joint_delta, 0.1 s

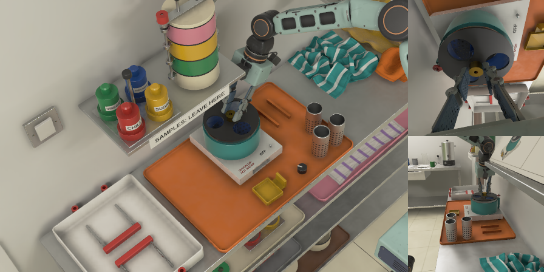R joints 28 57 47 76 -17 53 -85, 649 100 167, 7 41 -91, -99 -8 -11, 29. Torso joints 421. Base. Camera -203 831 1474, 50 -37 -78, -66 -75 -7

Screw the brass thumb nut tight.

R511440458600569370702498 B500500500
